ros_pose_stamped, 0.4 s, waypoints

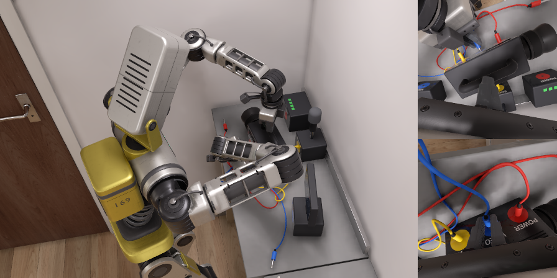R 389 18 911, 55 13 -83, 14 96 24, 12. L 464 12 1046, -1 1 -100, 74 67 -1, 0. Base. Camera -77 -821 2186, 23 60 -77, 89 -44 -8
right_pose: {position: {x: 0.3887, y: 0.0183, z: 0.9108}, orientation: {x: 0.104, y: 0.950, z: 0.098, w: 0.277}}
right_gripper: {position: 0.0125}
left_pose: {position: {x: 0.4636, y: 0.0118, z: 1.0456}, orientation: {x: -0.406, y: -0.914, z: 0.000, w: 0.007}}
left_gripper: {position: 0.0000}
base: {forward: 0.0000, left: 0.0000, turn_left: 0.000}

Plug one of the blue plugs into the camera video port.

right_pose: {position: {x: 0.4172, y: 0.0140, z: 0.9157}, orientation: {x: 0.114, y: 0.942, z: 0.092, w: 0.302}}
right_gripper: {position: 0.0000}
left_pose: {position: {x: 0.4561, y: 0.0131, z: 1.0356}, orientation: {x: -0.409, y: -0.912, z: -0.001, w: 0.021}}
